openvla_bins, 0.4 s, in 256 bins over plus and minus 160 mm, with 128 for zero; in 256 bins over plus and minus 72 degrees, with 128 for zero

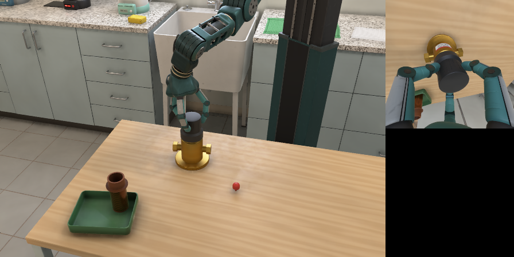R -7 -19 1112, 21 90 37, 70 13 -70, 51, tips 0 -31 151, 30 18 152, -31 18 152. Base. Camera 1603, -1 -83 -55

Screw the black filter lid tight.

129 128 129 129 197 174 63 128 128 129 129 129 129 128 128 128 128 128 128
